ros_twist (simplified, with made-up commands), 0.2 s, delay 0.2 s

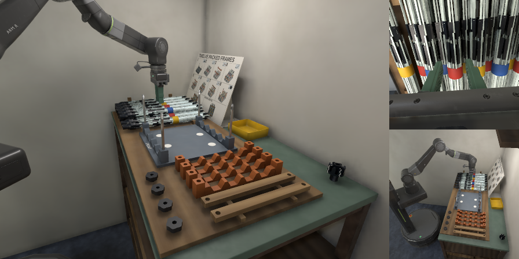R 697 -231 101, 0 0 -100, 70 72 0, 37. Base. Camera -151 -734 343, 87 34 -37, 37 -93 1

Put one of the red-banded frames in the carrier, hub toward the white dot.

twist: {linear: {x: 0.000, y: 0.001, z: -0.069}, angular: {x: 0.00, y: 0.00, z: 0.00}}
gripper: {position: 0.037}
cmd_vel: {linear: {x: 0.000, y: 0.000}, angular: {z: 0.00}}
